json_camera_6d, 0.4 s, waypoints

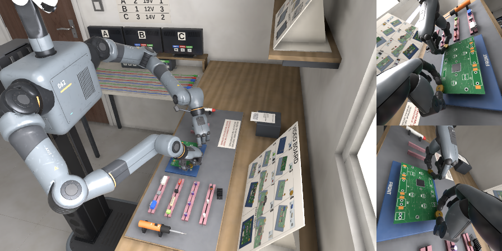R 13 171 1103, 6 79 61, 77 -42 47, 5, tips 15 31 107, 25 59 109, 6 45 63, -14 43 57. L 53 85 1211, 8 79 61, -27 -58 77, 6, tips 16 -30 107, 25 -60 110, 6 -45 64, -14 -43 56. Base. Camera 1653, -6 -79 -61
{"right": {"position": [0.013, 0.171, 1.103], "rotation": [-0.632, -0.443, 0.636, 0.773, -0.424, 0.472], "gripper": 0.005, "thumb": [0.015, 0.031, 0.107], "index": [0.025, 0.059, 0.109], "middle": [0.006, 0.045, 0.063], "ring": [-0.014, 0.043, 0.057]}, "left": {"position": [0.053, 0.085, 1.211], "rotation": [-0.960, 0.224, -0.167, -0.268, -0.576, 0.772], "gripper": 0.006, "thumb": [0.016, -0.030, 0.107], "index": [0.025, -0.060, 0.110], "middle": [0.006, -0.045, 0.064], "ring": [-0.014, -0.043, 0.056]}, "base": [0.000, 0.000, 0.000]}

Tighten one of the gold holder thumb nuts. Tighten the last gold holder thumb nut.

{"right": {"position": [0.014, 0.174, 1.101], "rotation": [-0.339, -0.562, 0.754, 0.939, -0.254, 0.232], "gripper": 0.000, "thumb": [0.022, 0.051, 0.096], "index": [0.024, 0.040, 0.095], "middle": [0.006, 0.045, 0.064], "ring": [-0.013, 0.042, 0.057]}, "left": {"position": [0.055, 0.086, 1.212], "rotation": [-0.960, 0.223, -0.167, -0.268, -0.576, 0.772], "gripper": 0.000, "thumb": [0.020, -0.052, 0.096], "index": [0.023, -0.039, 0.095], "middle": [0.006, -0.045, 0.064], "ring": [-0.013, -0.043, 0.056]}, "base": [0.000, 0.000, -0.001]}
